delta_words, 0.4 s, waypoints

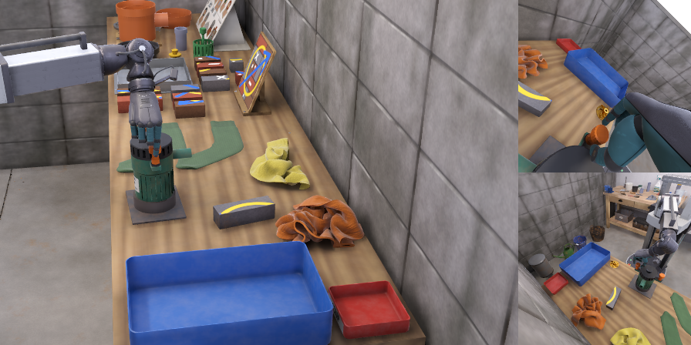R -249 778 1632, 0 100 1, 25 1 -97, 20, tips 15 21 122, 15 74 123, 6 36 86, -8 31 78, -18 32 70. Base. Camera 990, 1 46 89, 100 -1 0

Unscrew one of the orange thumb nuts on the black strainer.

R right 1 tipnear 1 cw 27 tipleft 1 close 1t500500500i499501500m500500500r500499499l500500501 B500500500
